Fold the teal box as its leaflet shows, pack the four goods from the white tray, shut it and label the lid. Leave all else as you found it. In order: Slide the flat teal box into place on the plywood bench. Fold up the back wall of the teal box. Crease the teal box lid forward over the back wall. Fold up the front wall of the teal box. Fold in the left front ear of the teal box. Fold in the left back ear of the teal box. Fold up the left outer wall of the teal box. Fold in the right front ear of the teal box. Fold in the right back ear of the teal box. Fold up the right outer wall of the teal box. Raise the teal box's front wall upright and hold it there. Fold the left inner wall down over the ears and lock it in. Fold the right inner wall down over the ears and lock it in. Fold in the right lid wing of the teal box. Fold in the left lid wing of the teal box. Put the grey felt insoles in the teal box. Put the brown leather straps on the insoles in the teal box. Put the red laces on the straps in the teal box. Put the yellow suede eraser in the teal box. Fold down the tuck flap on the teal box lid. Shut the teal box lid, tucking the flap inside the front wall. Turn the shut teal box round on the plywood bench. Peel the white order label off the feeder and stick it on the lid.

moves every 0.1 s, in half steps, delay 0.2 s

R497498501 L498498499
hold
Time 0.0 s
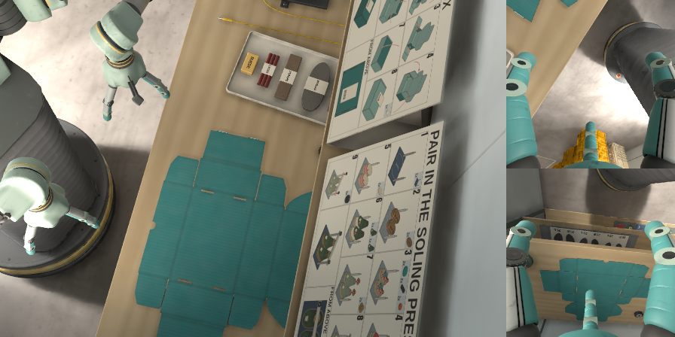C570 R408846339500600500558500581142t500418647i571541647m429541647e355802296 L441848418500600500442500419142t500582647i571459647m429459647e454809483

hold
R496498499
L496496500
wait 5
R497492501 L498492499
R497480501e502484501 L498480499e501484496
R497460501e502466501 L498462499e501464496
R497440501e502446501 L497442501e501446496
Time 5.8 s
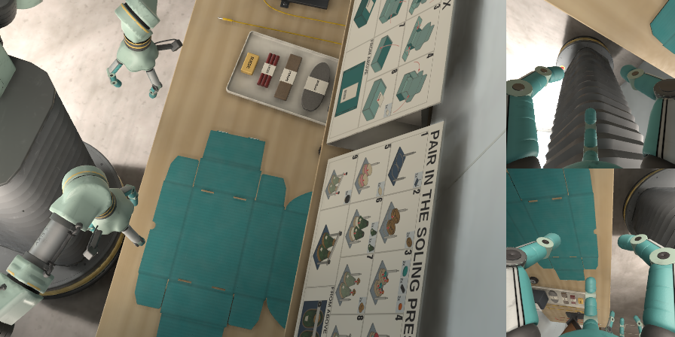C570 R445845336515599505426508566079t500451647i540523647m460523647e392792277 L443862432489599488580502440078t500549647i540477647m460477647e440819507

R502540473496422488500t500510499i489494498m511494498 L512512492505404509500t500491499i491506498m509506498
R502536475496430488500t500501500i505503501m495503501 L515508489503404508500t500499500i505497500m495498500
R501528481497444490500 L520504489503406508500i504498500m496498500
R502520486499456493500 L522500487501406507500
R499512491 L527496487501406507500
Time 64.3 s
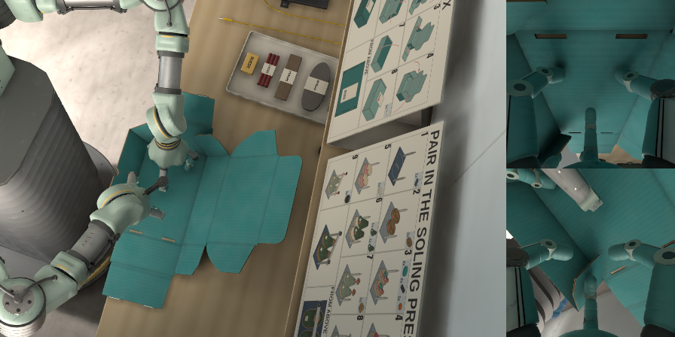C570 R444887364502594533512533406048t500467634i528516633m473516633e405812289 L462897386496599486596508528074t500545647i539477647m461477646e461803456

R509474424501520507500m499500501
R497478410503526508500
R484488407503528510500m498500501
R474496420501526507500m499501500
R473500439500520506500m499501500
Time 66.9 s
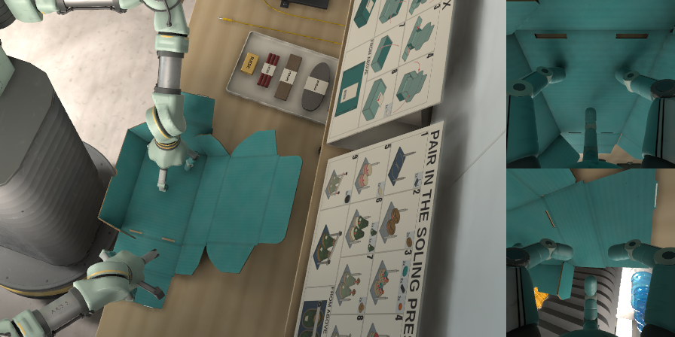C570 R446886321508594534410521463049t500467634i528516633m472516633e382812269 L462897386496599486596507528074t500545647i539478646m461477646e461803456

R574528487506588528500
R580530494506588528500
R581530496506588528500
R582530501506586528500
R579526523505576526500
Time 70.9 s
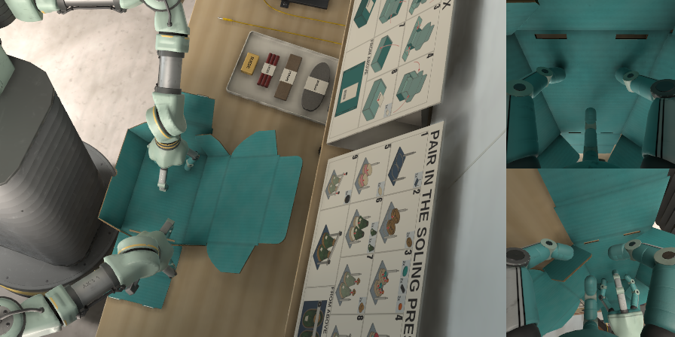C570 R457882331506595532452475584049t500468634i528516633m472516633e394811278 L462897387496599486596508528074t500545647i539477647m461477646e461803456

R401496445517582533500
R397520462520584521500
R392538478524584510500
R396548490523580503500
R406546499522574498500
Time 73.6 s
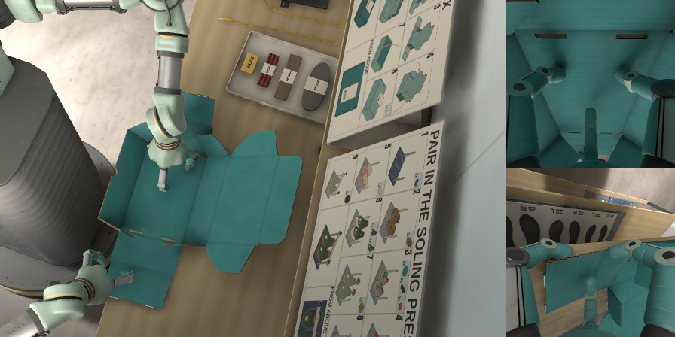C570 R430898321524586544542450576049t500468634i528516633m472516633e359825261 L462897386496599486596507528074t500545646i539477646m461477646e461803456

R549442528476486512500
R556434542471480514500
R559430556468478515500e632432553
R559430573469476513500
R558434586472476510500
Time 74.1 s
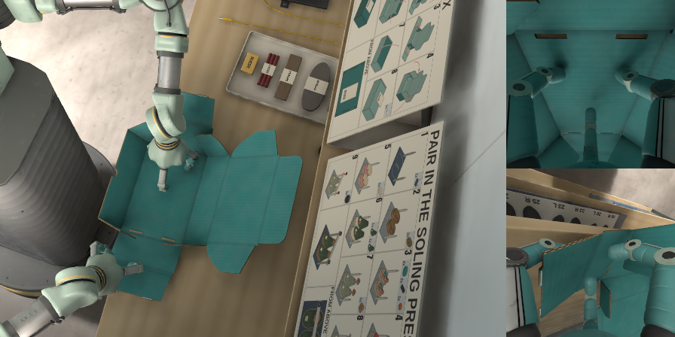C570 R437888325516593534538462584050t500466634i528516633m472516633e375817266 L462897386497599486596507528074t500545647i539477646m461477646e461803456

R553442597479476509500t500502499 Li499502502
R548452606485480505500
R544464610492484503500
R540476613496490500500t500502500
R537494610
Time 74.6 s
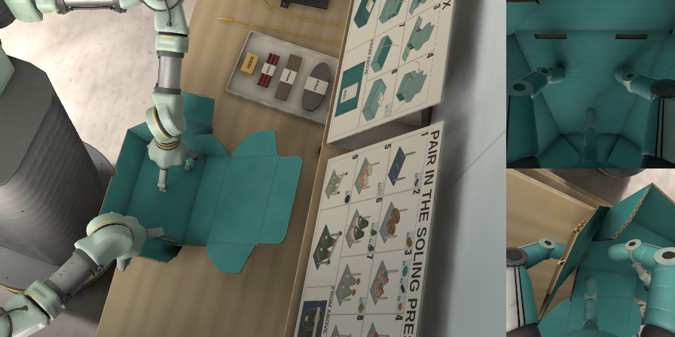C570 R447878341506597521526478594049t500467633i528516633m472516633e398807280 L462897387496599486596507528074t500545647i539477646m461477646e461803456

R533508604 Lt500502500
R528516587
R521516567
R508508527500500500500
R496498488t500504499 L499516502496500499500t500502501
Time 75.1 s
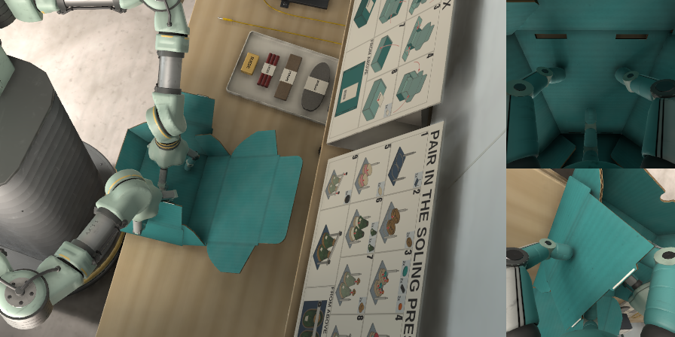C570 R453877360505598520524479595050t500466634i528516633m472516633e409808294 L462897387496599486596508528074t500545646i539477647m461477646e461803456

R486486445498500499500
R476480410t500504499e452476437
R469482384
R466484370 Li500503501
R465474367499500502500
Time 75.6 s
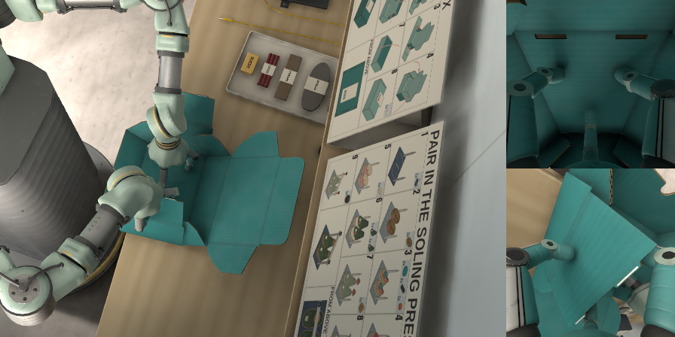C570 R452876355505598519523480595048t500469633i528516633m472516633e405806288 L462896387496599486596508528074t500544647i539477647m461477646e461803456

R467456374t500499500
R469438390t500498501
R475428408
R481432430
R486444449
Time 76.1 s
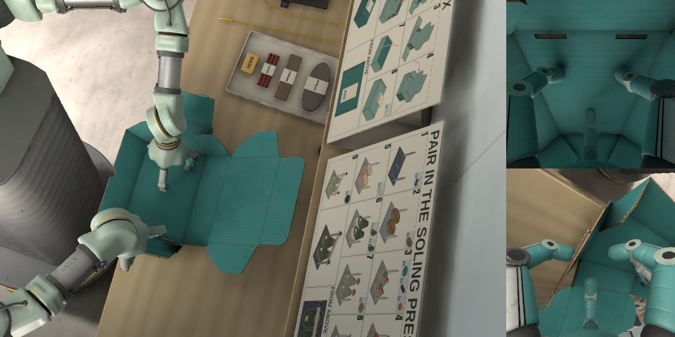C570 R446870331505598519524481595048t500468633i528516633m472516633e390800274 L462897386497599486596507528074t500545647i539477646m461477646e461803456

R491464468
hold
hold
R500496500
hold
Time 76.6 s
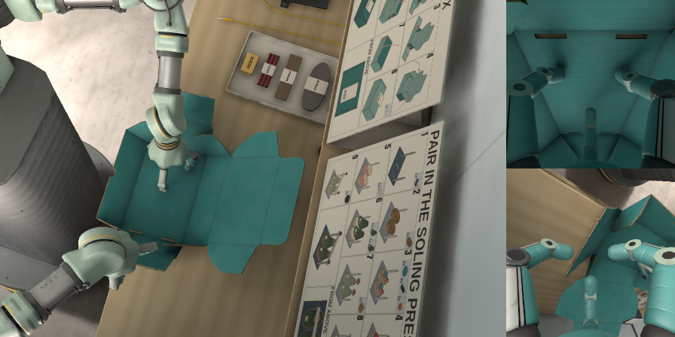C570 R444861323505598519524481595049t500468634i528516633m472516633e385796271 L462897386497599486596507528074t500545647i539477646m461477646e461803456

Lt500503500i499503501
R499498504500498500500t500498502i504502505m496502505
R497494507500490500500t500493509i510506513m490506513
R492490514501478498500t500481512i518510512m482510512
R487482523501462498500t500476510i519511508m481511508
R479476530501446498500
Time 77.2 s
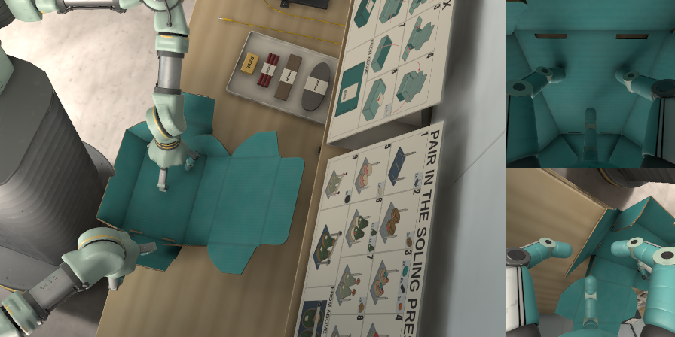C570 R444861323504598519520481596069t500460642i538522644m462522644e385796271 L462897386496599486596508528074t500545646i539478646m461477646e461803456

R473472539503432499500
R469468544503422499500 Lt500502501i499503502
R468466547503416499500
R467464549503412499500
R467466554503412499500
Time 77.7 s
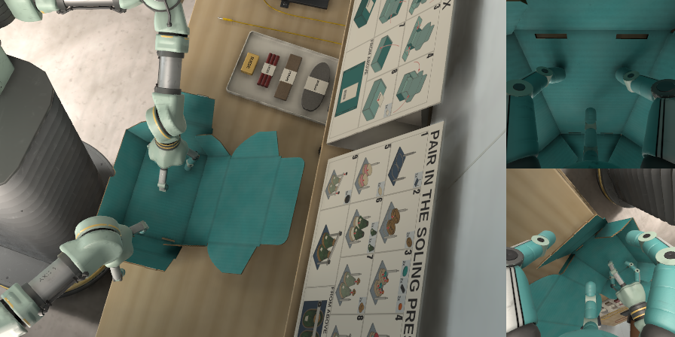C570 R439856330497598520479479596101t500442647i551529647m449529647e387792273 L462897386496599486596508528074t500545646i539478646m461477646e461803456

R469472561503414499500
R472500586503428499500
R475530611503446499500e566506557
R479562632503468499500e580532569
R483582638
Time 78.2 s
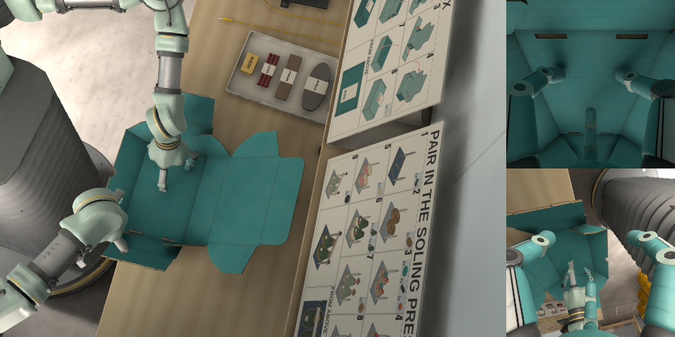C570 R433853343488598518434479572101t500442647i551529646m449529647e394788280 L462897386496599486596508528074t500545647i539478647m461477646e461803455

R488598620
R491610596
R495618561
R498622532 Li500503501
R506618511500500500500
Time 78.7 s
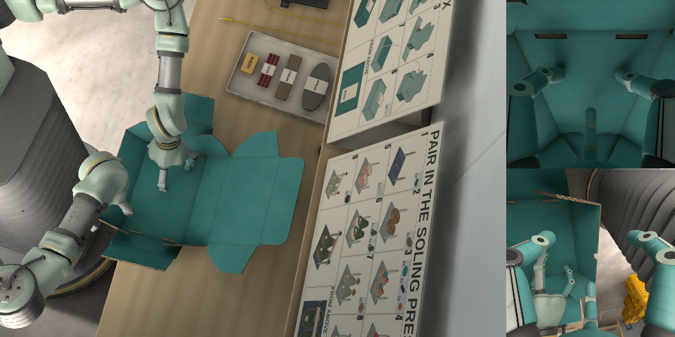C570 R430871364487598517429478567101t500442647i551529646m449529647e408799292 L462897386496599486596508528074t500545647i539477647m461477646e461803456

R515608500
R533582492
R551554486 Lt500502500
R562530484
R562516484
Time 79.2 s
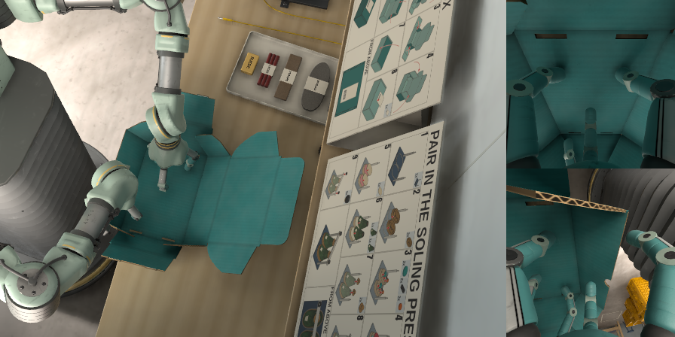C570 R434890364486598517429478567101t500442647i551529646m449529647e410812296 L462897386496599486596507528074t500545647i539477646m461477646e461803456

R555514486
R541518489
R526524493i498498501
R514528497i498497501
R505530498i497497501
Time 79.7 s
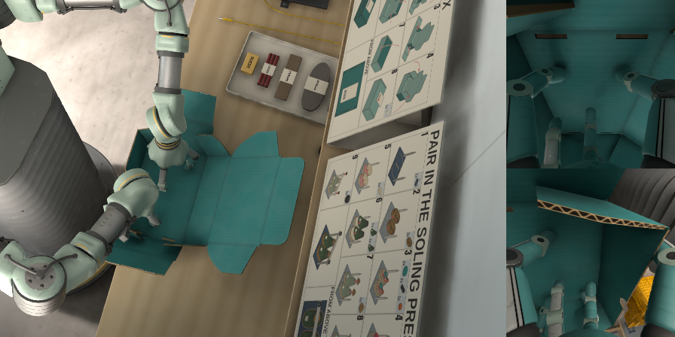C570 R444894362486598517429478567103t500442647i552531646m449529647e412814299 L462897386496599486596508528074t500545646i539477646m461477646e461803456

R503532499 Lt500501501i500503502
R500532500t500497501i497496501
Ri496496501
Rt500494501
Rt500492501i496496501
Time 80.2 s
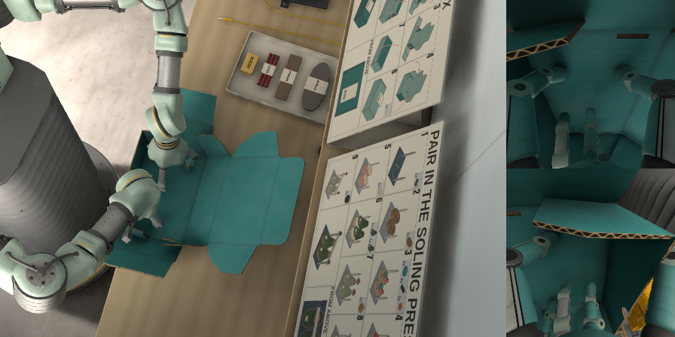C570 R445895362489598515430482569099t500446646i552531646m449529647e413815300 L462896386496599486596507528074t500546647i539478647m461477646e461804456

Rt500491501i496496501
Rt500490501
Rt500489501i496496501 L501514503t500504500i504500501m497498500
Rt500488501 L502496501t500514500i513494501m490494500
Rt500487501 L503472499t500523499i521489500m485491500
L504434501t500525499i525487500
Rt500485501 L503392503t500511499i520489498e492424525
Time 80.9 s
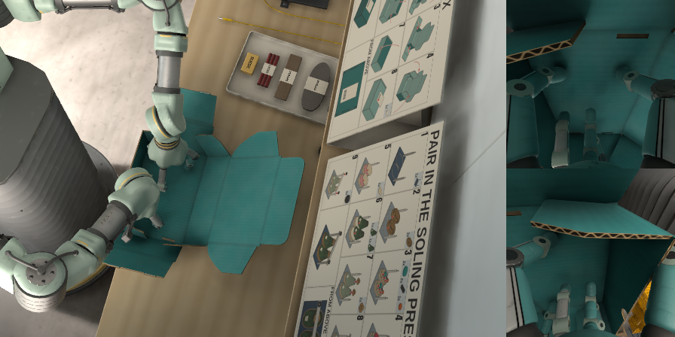C570 R445895362489598514429483569098t500446646i551529647m449529647e413814300 L462896386496599486596507528083t500552647i540477647m456474647e461803456

Rt500484500 L504358510t500499500i503497499
Rt500483500i496497500 L504344523t500494500i495501499
Rt500482500i496498500 L508354555499502497500i493503500
R499528502506496507500t500482500 L510376593498500495500t500498500
R500530506488494513500t500481499i498500500 L513404628496500494500m499500500
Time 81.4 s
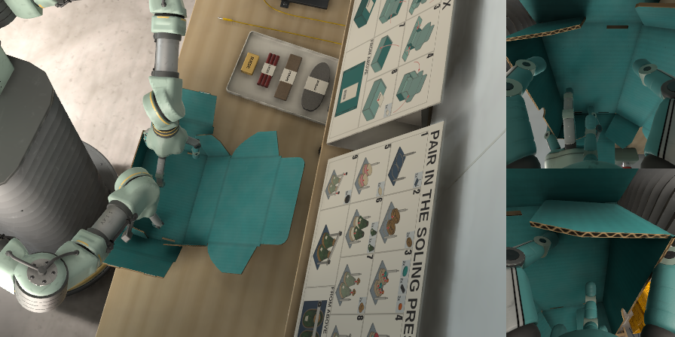C570 R445895362490599514430483569097t500446647i550527647m449529647e413814300 L463875388497599484596507528113t500565646i558467646m446469646e459788463

R501532509469494518500t500480499 L517426651495500491500
R501530509469494518500t500479499i499501501 L520446663495500491500i499500500e426482666
Ri500501501 L524462669495500491500e416498665
Rt500479498 L529484667493500495500e413528657
R498524495i501500500 L535506663492500499500e412558648
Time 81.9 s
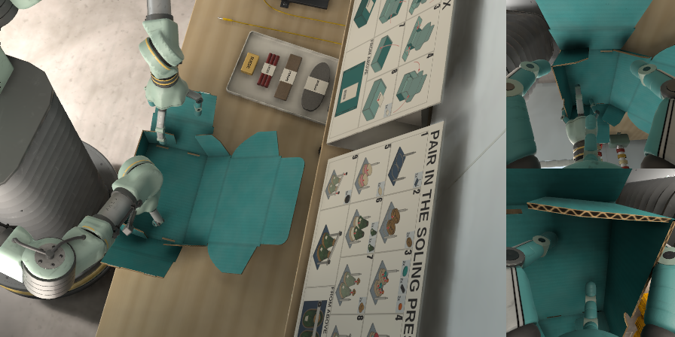C570 R445896363486599498429491570099t500443647i549528647m449529647e418811310 L465858413502598482596503528111t500564646i555468646m445469646e447780492

Rt500492499i499499500m502499501 L541528661491500501500
Rt500505500i494496500m506497501 L543544655490500503500
Rt500509500i492495500m509495500 L539570628488500504500e434584583
L531592594484500507500e457576552
Rt500508500 L522610557483500506500e478564528
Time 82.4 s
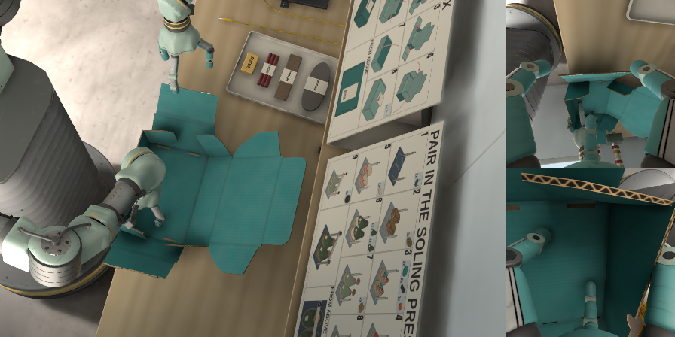C570 R445896363486599496429492570102t500437647i548528647m450530646e419811311 L472861444503597475596504528111t500564646i555468646m445469646e430792517

Rt500506501 L515614532483500506500
Rt500504501i499499500m501498501 L509600515485500505500
Rt500503501i501500500m499499501 L506580507488500504500
Rt500502501i502500500m498500501 L504550501
Rm498501501 L502526501496500500500
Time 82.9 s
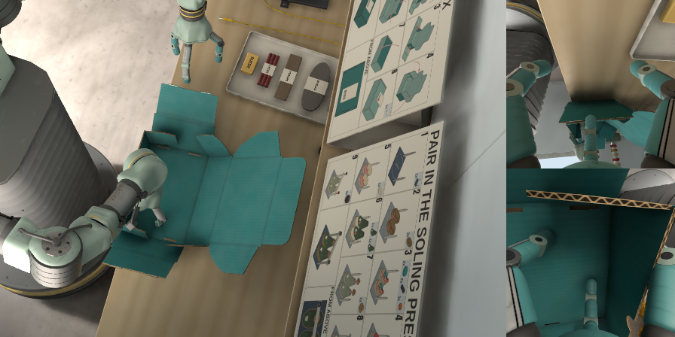C570 R446896363485599496429492570093t500440646i545527647m456526646e419811311 L476881454499594465596511527111t500564646i555468646m445469646e428803520

Rt500501501i502500501m497501501
Ri502500500
hold
Rt500500501
Rm496502500
